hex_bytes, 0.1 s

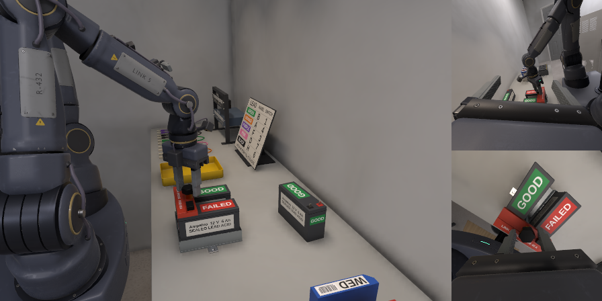R -110 347 662, 0 100 0, 83 0 -57, 45. L -230 93 911, 45 7 -89, -83 39 -39, 110. Camera 484, -1 35 94, 100 4 0

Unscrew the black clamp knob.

7FC7FF8068027F381396A800800800800800800000
